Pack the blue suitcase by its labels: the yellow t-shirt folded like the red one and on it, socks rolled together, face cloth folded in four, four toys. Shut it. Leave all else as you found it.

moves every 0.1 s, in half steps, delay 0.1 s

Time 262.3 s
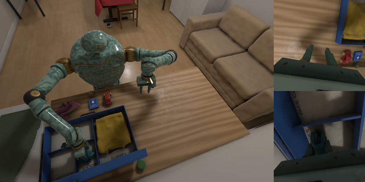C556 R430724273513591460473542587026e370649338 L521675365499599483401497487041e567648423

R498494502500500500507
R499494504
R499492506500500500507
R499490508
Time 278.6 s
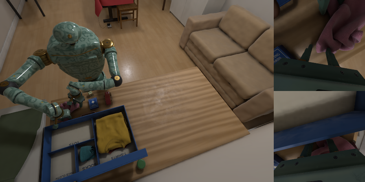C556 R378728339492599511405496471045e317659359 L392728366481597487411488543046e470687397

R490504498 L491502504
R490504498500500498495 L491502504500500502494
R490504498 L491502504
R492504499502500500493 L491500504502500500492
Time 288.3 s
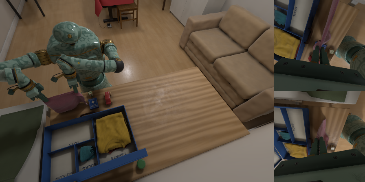C556 R368675349517598493444515581004e293642373 L408675365493597479455516588006e475648399

R495484505496518499500 L510484502499508496500
R496494501498510502500 L508492501
hold
hold
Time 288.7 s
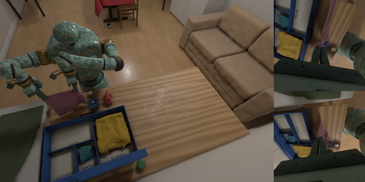C556 R368670350517598488459518589004e292640374 L410671365495597478462518591006e475645400

hold
hold
hold
hold
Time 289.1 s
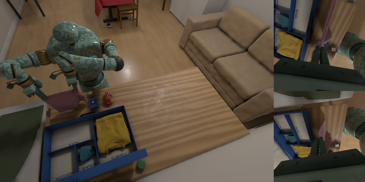C556 R368670350517598488459518589004e292640374 L410670365495597478462518591006e475645400

hold
hold
hold
hold
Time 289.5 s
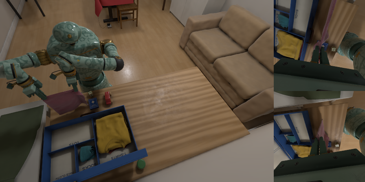C556 R368670350517598488459518589004e292640374 L410670365495597478462518591006e475645400

hold
hold
R494486501498506502500 L504486501499502496500
R495470503494512501500e502476511 L504470501497504493500
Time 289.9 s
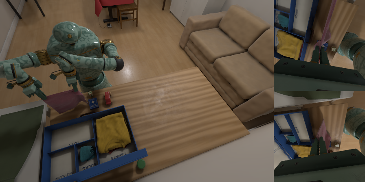C556 R368671350517598488459518589004e292640374 L410671365495597478462518591006e475645400

R499452506492518501500 L502452502496508491500
R503444507489520502500 L504444503494510491500
R513442508491516503500 L511442504496508491500
R525446511496508501500 L521444508
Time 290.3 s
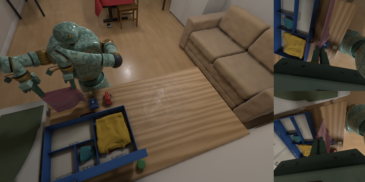C556 R368662351516597482470523593004e293635376 L410662365498597475468523592006e473638402

R536452513 L535452510498500498500
R542462514 L543462512
R537474511 L541472511e533476528
R527484509 L529482509e526482523
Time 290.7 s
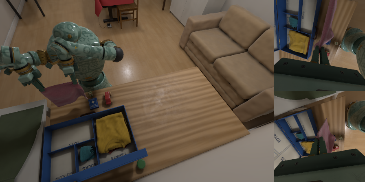C556 R375652354515597479473524593004e301627376 L416652367500597474470525592006e476630407

R513490504 L513490506e514488515
hold
R498500500
hold
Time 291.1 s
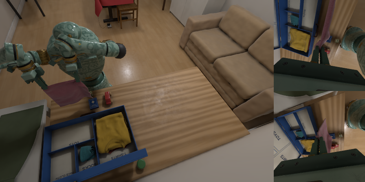C556 R378650355515597479473524593004e304626375 L420650368500597474470525592006e479628410

L502500502
B500503500
B500510500
B500519500
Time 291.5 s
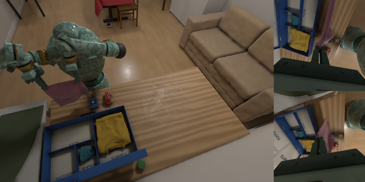C556 R378650355515597479473524593004e305626376 L420650368500597474470525592006e479628410

B500527500
B500534500
B499541500
B499548500
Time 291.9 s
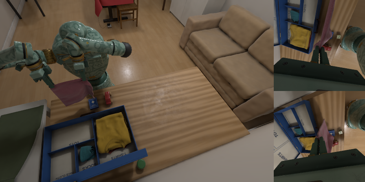C556 R387650358515597479473524593004e315626379 L428650371500597474470525592006e490627413

B500554500
B500560500
B500564500
B499568501
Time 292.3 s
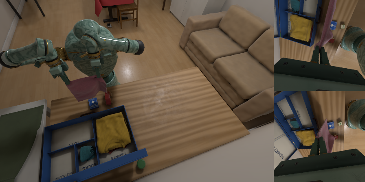C556 R410650365515597479473524593004e336626385 L451650378500597474470525592006e511627420

B499571501
B499572500
B500573500
R498500500 B500573500
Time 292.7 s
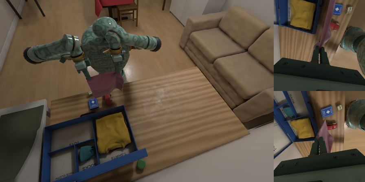C556 R439650374515597479473524593004e364626394 L480650387500597474470525592006e539627429

B500572500
B499570501
B499567501
B500563500
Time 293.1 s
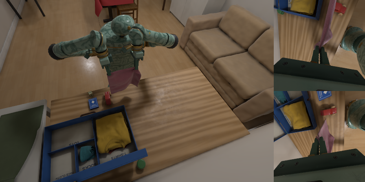C556 R468650383515597479472524593004e394626403 L509650396500597474470525592006e568628438

B500558500
B499552500
B499546500
B500540500
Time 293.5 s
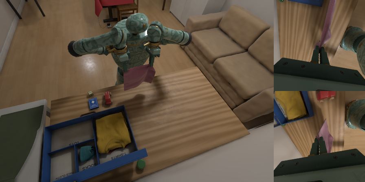C556 R492650390515597479472524593004e417626411 L533650403500597474470524592006e592628446

B500533500
B500525501
B500516501
B500508500
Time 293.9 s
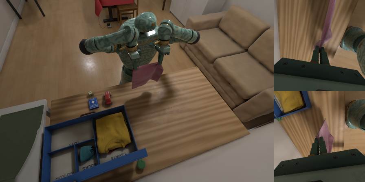C556 R505650394515597479472524593004e431626415 L546650407500597474470525592006e606628450

hold
hold
hold
hold
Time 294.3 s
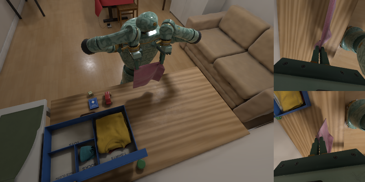C556 R507650395515597479472524593004e433626415 L549650408500597474470525592006e608628451

R500498502
hold
hold
hold
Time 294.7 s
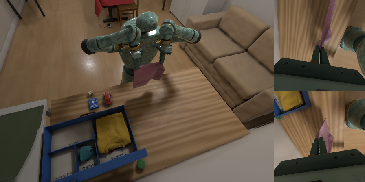C556 R507650396515597479472524593004e433625415 L549650408500597474470525592006e608628451

hold
hold
hold
hold
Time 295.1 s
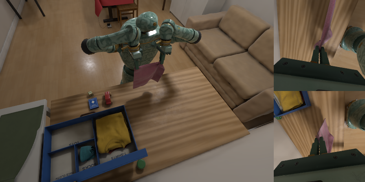C556 R507650396515597479472524593004e433625415 L549650408500597474470525592006e608628451

hold
hold
hold
hold
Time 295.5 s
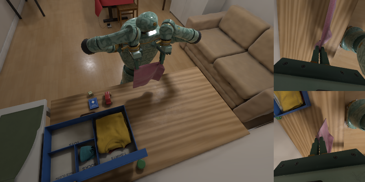C556 R507650396515597479472524593004e433625415 L549650408500597474470525592006e608628451

hold
hold
hold
hold
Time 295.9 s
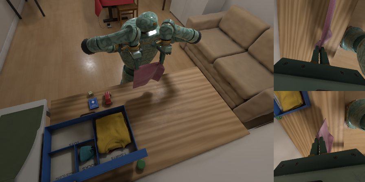C556 R507650396515597479472524593004e433625415 L549650408500597474470525592006e608628451

hold
R497512504500500500500 L499512506
R496526509502500500500 L496526509502500500500
R498542512 L496540511504502501500
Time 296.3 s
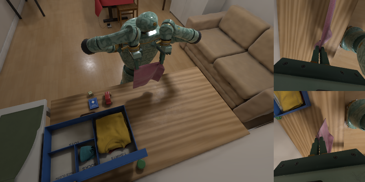C556 R507651396515597479472524593004e433626415 L549651409500597474470525592006e608628450

R498550512504500501500 L496550511504502501500
R498556510504500501500 L498556510504502503500
R497556506504498501500 L499556506506500503500
R500556500506498503500 L500554500508500501500
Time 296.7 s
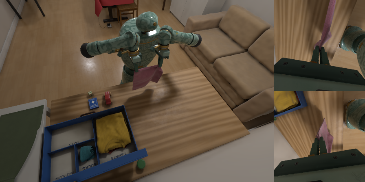C556 R507661398515597482472522594004e431632413 L548661411499597476470522593006e611634448

R501554494509500504500 L501554494508502501500e507548483
R502554490509500504500 L504554491508502503500e505550483
R505554485508500501500 L504552487509500504500e505550485
R506550479508500501500 L506550481508500501500
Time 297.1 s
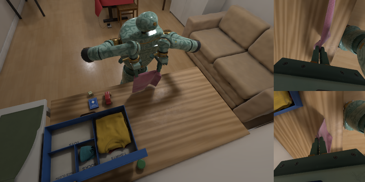C556 R507672397513598487471516594004e431638410 L548673409497598482470517594006e613644445

R507546473506500503500 L509546473506500501500
R508542467504500503500 L512542468504500501500
R511538463 L513538464504500501500
R511536461504500501500 L511536461504502501500
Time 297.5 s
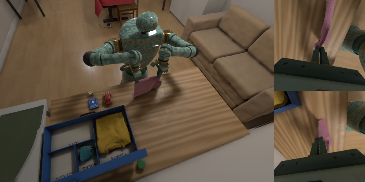C556 R509682392512599491471512595004e433643407 L550682405495599486470512595006e613653442

R509536461504500501500 L511534461504502501500
R509536461 L511534463
R511536461502500502500 L511536463502500500500
R511536463 L513536462
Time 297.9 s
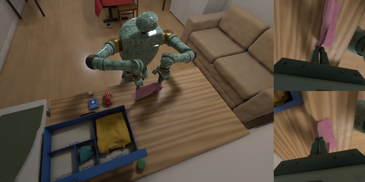C556 R512691382511599494471509595004e436647404 L552691395494599490470508595006e611660440

R509538461502500500500 L513536462502500500500e483542491
R509536461502500500500 L511534461e481540492
R509536461 L511536459502500500500
R511534461502500502500 L511534459
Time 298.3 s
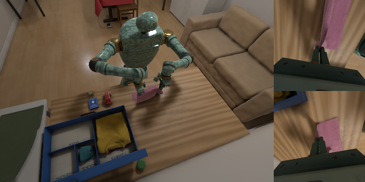C556 R514699374510599497470506595004e441651401 L555699387494599491470506595006e608668439

R511534459 L513534460
R512534457 L514532458500500500500
R512532457 L514530458
R510532455 L512530457
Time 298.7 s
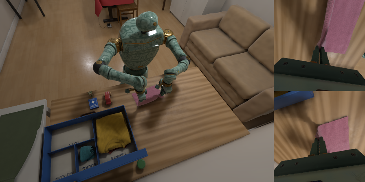C556 R517706365510600498470505595004e447655399 L558706378493600493470505595006e603674437

R512530455 L512528455
R512530455 L514528456
R512526457 L514526458
R508520465 L512520466
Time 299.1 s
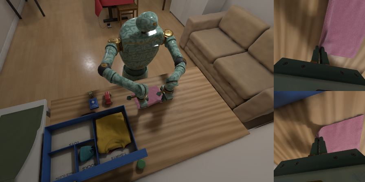C556 R520713356510599498470505595004e454659398 L561713369493600493470504595006e596676435

R506512477 L509512475
R502506488
L503498496
hold
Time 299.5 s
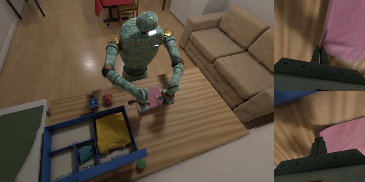C556 R522717350510599498470505595004e460661397 L562717363493599493470505595006e590676434

hold
R497486508498502500500 L499486508498500500500
R493474515496502499500 L495474515494500497500
R489462525492500499500 L491464525492500497500
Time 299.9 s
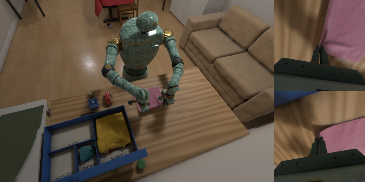C556 R522717350510599497470506595004e459661397 L562717363493599492470506595006e591676434

R488458532490500498500 L488460532491500496500
R485462538487502496500 L485462538489500496500
R482468543487502496500 L484468544487500496500
R481474547487500496500 L481476547487500496500
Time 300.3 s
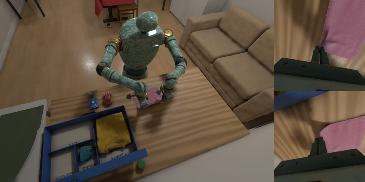C556 R519709357512599489472514595004e449657399 L560709369496599484470514594006e599676436

R481478549487500496500 L481480549487500496500
R481486549485502495500 L481486549485498495500
R481492549482502497500 L481492549483498495500
R481500547482500497500e456496516 L481502551483500495500e525512511
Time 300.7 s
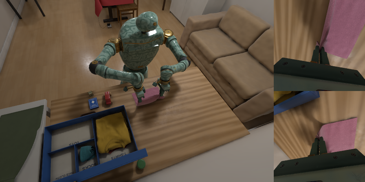C556 R515706366516596478473525593004e438656402 L556705379500596473470526592006e607677439

R482508545483500495500 L481508549483500495500
R482514545483500495500 L481514547483500495500
R482518543481500494500 L482516545483500495500
R484524542482500497500 L484524544485498495500
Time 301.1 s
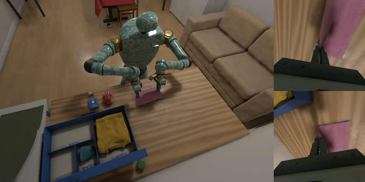C556 R511707376519592466474538589004e429657405 L551707389504592461471539588006e611679441

R487528540484502497500 L486530542485498495500
R487534536486502498500 L487534538487500496500
R490536533487500496500 L488534534487500496500
R492532523491500496500 L491530525491500496500e497526506
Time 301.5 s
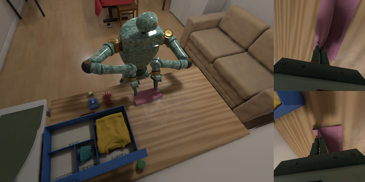C556 R508713384521587455476549584004e424661407 L548714398507587451472549582006e612682442

R495522515494500499500 L495522515494500497500
R496512509 L499512508
R499502504498500500500 L499504504498500500500
hold
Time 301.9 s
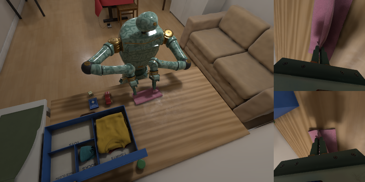C556 R506719387523584451477553581004e422664408 L547719401509584447473554580006e612686443

R500498500
hold
hold
hold
L502498500
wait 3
R498500502 L501500496
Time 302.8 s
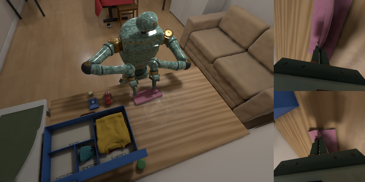C556 R506719387523584451477554581004e422664408 L547719401509584446473554580006e612686443

R497500504498500500500 L501502492
R497504504496500499500 L502504486498500500500
R497506506 L503504484496500497500
R497510508496500499500 L502508488496498497500
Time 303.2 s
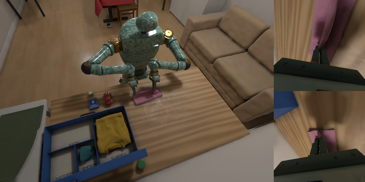C556 R506719388523583450478555581004e422665408 L547720399509584446473554580006e612687443

R496514509496500499500 L499512494496500499500
R496516509496500499500 L498516500496500499500
R497514508496500499500 L499516504496500499500
R497512506e504498499 L499512506496500499500
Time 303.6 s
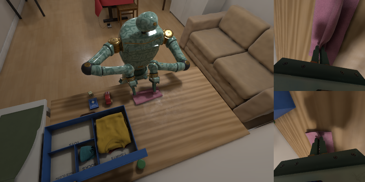C556 R505722389524582448478557579004e422666408 L547723397510582444474556578006e611689444

R499508506e502498498 L499508504
R499502504498500500500
L500500502
hold
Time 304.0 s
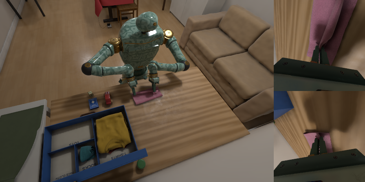C556 R505724390524581447478558579004e422667408 L547724398510582443474557578006e611691444

hold
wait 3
R502500500
hold
hold
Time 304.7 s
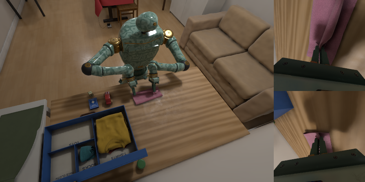C556 R505724390524581447478558579004e422667408 L547724398510582443474557578006e611691444

hold
R500498502500500500510 L500498502500500500510
R500498502500500500511
R497494504 L499496504
R497492508500500502510 L499492506500500500509
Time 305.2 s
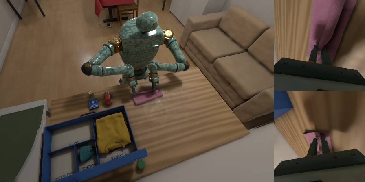C556 R505724390524582447478557579015e422667408 L547724398510582443474557578016e611691444

R496486513502500502500 L498486514502500500500
R494480519506500501505 L496480522506500503505
R493470517512500502500 L498470524511500504500
R494462513515500505500 L502464521515500505503
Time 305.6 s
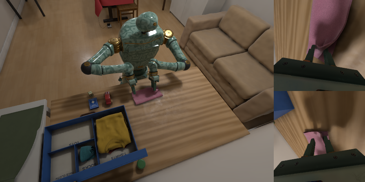C556 R504721393523583450477555581030e421665408 L547721401509583446473555579030e612688443

R492460509519500506500 L509462518517500505500
R493460505519498506504 L516462515519500506500
R491462503519498506500 L520460512519500506500
R492464501518500503500 L522462512517502505500e521474508
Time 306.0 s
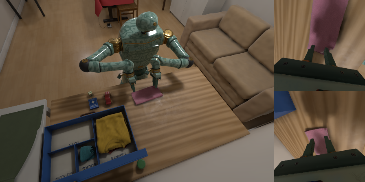C556 R503714395520589460475544586034e420660409 L548714405506589455471545585033e614680443

R494470499514500502500 L521472510513500504500
R498480500508500501500 L513482506510500502503
R500490502504500501500 L508490501
L502494500502500500500
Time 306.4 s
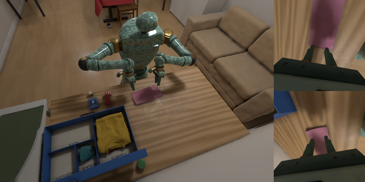C556 R501707395518593469474535590034e419657410 L552708407503593465471535589036e618675444

hold
L500500502
hold
hold
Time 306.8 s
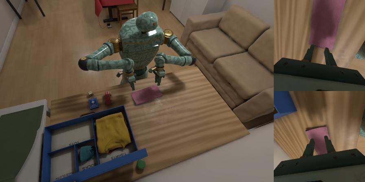C556 R501707395518594470474534590034e419657410 L552707407502594465470534589036e618675444

hold
L499508508502500500500
L497518518506500499504
L495528526513500498500
L493534529514500499504
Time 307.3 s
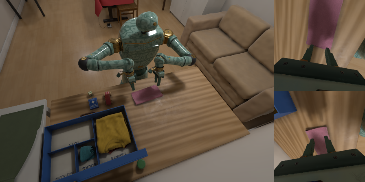C556 R501707395518594470474534590034e419657410 L552710409503595468471531590040e618676445

L493540529516500499500
L493544527517500497500
L496546524517500497500e490530500
L495544517514500499500e493534503
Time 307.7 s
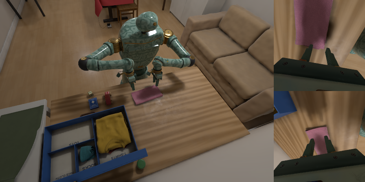C556 R501707395518594470474534590034e419657410 L551719414504598480471521593044e617678444

L496536511510500500500
L499524508506500501500
L499512504
hold
